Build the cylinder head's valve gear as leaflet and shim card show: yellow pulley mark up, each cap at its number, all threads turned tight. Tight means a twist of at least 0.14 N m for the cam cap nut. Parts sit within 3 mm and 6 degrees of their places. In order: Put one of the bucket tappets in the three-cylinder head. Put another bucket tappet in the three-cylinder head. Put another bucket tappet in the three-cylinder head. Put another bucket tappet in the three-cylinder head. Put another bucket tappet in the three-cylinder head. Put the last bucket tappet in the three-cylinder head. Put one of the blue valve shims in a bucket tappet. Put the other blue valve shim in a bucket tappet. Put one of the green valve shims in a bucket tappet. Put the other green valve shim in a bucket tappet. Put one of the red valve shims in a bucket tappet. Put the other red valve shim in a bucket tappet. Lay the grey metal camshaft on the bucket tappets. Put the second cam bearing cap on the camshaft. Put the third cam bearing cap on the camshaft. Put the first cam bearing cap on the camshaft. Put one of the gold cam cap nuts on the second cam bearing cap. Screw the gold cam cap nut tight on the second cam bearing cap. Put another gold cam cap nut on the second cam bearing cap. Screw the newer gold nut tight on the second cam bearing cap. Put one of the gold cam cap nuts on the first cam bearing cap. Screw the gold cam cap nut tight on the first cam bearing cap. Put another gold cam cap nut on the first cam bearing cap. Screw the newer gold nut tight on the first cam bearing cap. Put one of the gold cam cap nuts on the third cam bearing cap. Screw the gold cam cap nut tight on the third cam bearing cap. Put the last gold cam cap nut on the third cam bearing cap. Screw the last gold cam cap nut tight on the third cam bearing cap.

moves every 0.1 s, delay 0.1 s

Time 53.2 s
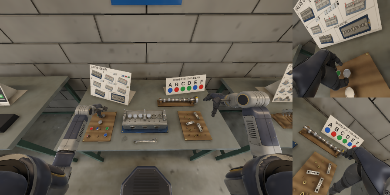C549 R597624339500600500499500600096t515488623i521606624m504606625r487607622l472604602e607611246 L410669354500600500519500402026t515481624i515425626m506457574r490460566l479461560e411625250 E500549

hold
L499507500
L498515500
L499517499
L500515499
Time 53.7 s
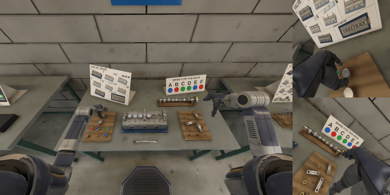C549 R597624339500600500499500600096t515488623i521606624m504606625r487607622l472604602e607611246 L410672354500600500519500402026t515481624i515425626m506457574r490460566l479461560e411625250 E500549

L500509499
hold
hold
hold
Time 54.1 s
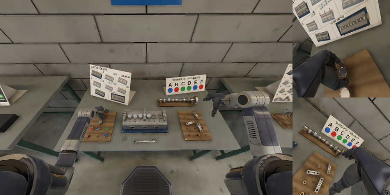C549 R597624339500600500499500600096t515488623i521606624m504606625r487607622l472604602e607611246 L410677354500600500519500402026t515481624i515425626m506457574r490460566l479461560e413626250 E500549

Lt500495500i500506500
hold
Li500506500
Lt500496500i500507499
Li500507500
